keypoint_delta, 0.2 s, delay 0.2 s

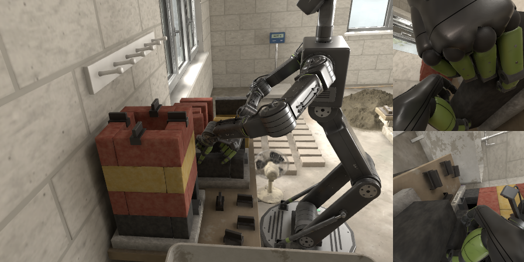R 73 678 1099, -59 80 8, -15 0 -99, 32, tips 16 14 125, 16 77 125, 7 45 63, -10 43 56, -22 42 51. L -28 679 1115, -45 89 7, -15 0 -99, 32, tips 16 -14 125, 15 -77 125, 7 -45 62, -10 -43 56, -22 -42 51. Base. Camera 813, -3 44 90, 100 7 0

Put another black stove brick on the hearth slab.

R504506504498500485502500515t503532493i503469491m500500500r500500500l500500500 L502504502500499517495498488t496469492i504531491m500500500r500500500l501501501 B500500500
